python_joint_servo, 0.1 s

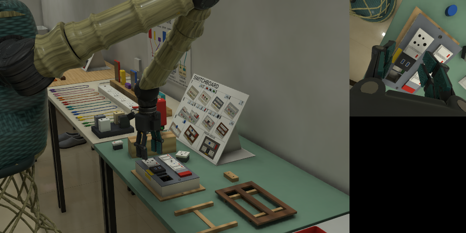R joints 122 35 29 134 -100 -43 -4, 500 -181 116, 1 0 -100, 100 8 1, 58. Torso joints 834. Base. Camera -432 -1472 789, 60 73 -32, 77 -64 -2
arm.servo_j([2.121, 0.603, 0.501, 2.344, -1.751, -0.744, -0.077])
arm.gripper.move(0.058)
torso.move(0.834)
base.move(0.000, 0.000, 0.000)

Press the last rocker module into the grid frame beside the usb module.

arm.servo_j([2.141, 0.489, 0.567, 2.355, -1.682, -0.726, -0.395])
torso.move(0.832)
